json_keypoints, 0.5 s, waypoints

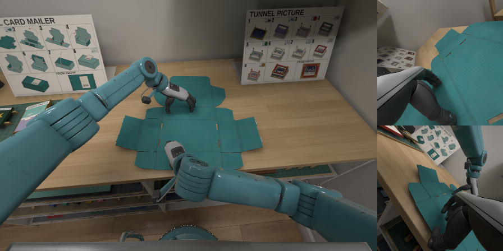R 365 45 22, 10 3 -99, 94 34 10, 25, tips 16 19 106, 17 74 107, 6 44 74. L 597 36 17, 1 -1 -100, -13 99 -1, 80, tips 14 0 125, 21 -94 125, 4 -95 125. Base. Head 0 54. Camera 145 0 535, 58 0 -81, 0 -100 0
{"right": {"points": [352.6, 40.9, 141.1, 343.6, 37.4, 19.5, 385.4, 52.4, 24.1], "thumb": [16.3, 19.5, 106.3], "index": [16.5, 74.4, 107.0], "middle": [5.9, 43.7, 74.1]}, "left": {"points": [595.4, 37.7, 136.9, 590.4, 85.8, 16.3, 603.0, -12.9, 17.5], "thumb": [14.3, 0.1, 124.5], "index": [21.2, -94.1, 124.9], "middle": [3.9, -94.8, 125.3]}, "base": [0.0, 0.0, 0.000], "head": [0.000, 0.949]}

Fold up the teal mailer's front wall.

{"right": {"points": [346.6, 42.3, 132.8, 337.3, 38.9, 11.1, 379.3, 53.9, 15.7], "thumb": [15.9, 19.1, 106.0], "index": [16.4, 73.8, 106.9], "middle": [5.9, 43.7, 74.2]}, "left": {"points": [593.3, 39.2, 125.9, 587.2, 86.8, 5.5, 599.5, -10.2, 6.3], "thumb": [14.2, -3.0, 125.1], "index": [21.2, -94.2, 124.8], "middle": [3.9, -97.1, 126.2]}}
